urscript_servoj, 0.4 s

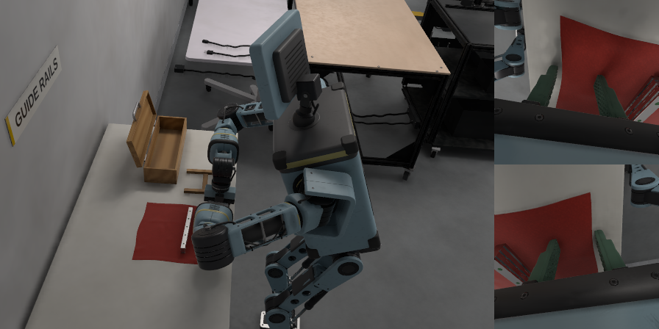R joints 84 27 -89 120 -120 79 3, 340 -19 14, 2 23 -97, -100 1 -2, 50. L joints 116 38 -125 128 -112 57 5, 340 142 14, 2 -12 -99, 100 -1 2, 52. Torso joints 437. Base. Camera 291 1263 1331, -2 -77 -63, -100 -4 8
servoj([1.4632, 0.4661, -1.5599, 2.0899, -2.1023, 1.3737, 0.0486]) # right
rq_move(139) # right
servoj([2.0206, 0.6605, -2.1782, 2.2375, -1.9528, 0.9870, 0.0813]) # left
rq_move(133) # left
set_torso([0.437])
set_base([0.000, 0.000, 0.0000])

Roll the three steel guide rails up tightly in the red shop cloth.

servoj([1.4658, 0.4629, -1.5553, 2.0429, -2.0905, 1.3598, 0.0166]) # right
rq_move(204) # right
servoj([2.0182, 0.6514, -2.1804, 2.1912, -1.9371, 0.9692, 0.0433]) # left
rq_move(202) # left
set_base([0.000, 0.000, -0.0001])
